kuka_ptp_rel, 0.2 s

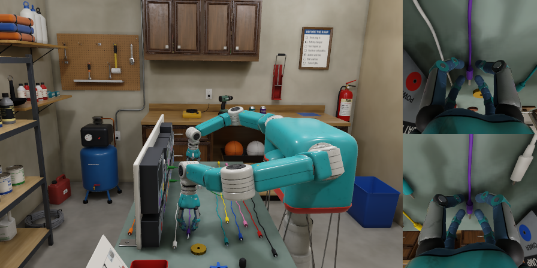R joints 64 79 -76 92 81 -78 77, 460 -493 22, -1 -21 -98, 68 -72 15, 31, tips 0 -22 123, 23 0 123, 0 22 123, -22 0 123. L joints 80 37 -81 88 81 -89 111, 486 163 22, 1 20 -98, -72 -68 -14, 32, tips 0 23 123, 23 0 123, 0 -23 123, -22 0 123. Torso joints 444. Base. Camera 488 1165 626, -4 -97 -24, -100 4 2

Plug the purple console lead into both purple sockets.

R: PTP_REL {A1 -0.62, A2 -0.62, A3 -0.23, A4 -0.46, A5 -0.49, A6 0.71, A7 0.18}
R: GRIP(31.4)
L: PTP_REL {A1 0.00, A2 -0.50, A3 -1.20, A4 -0.68, A5 0.00, A6 1.20, A7 -0.01}
L: GRIP(31.8)
SET_torso({t1 0.9})
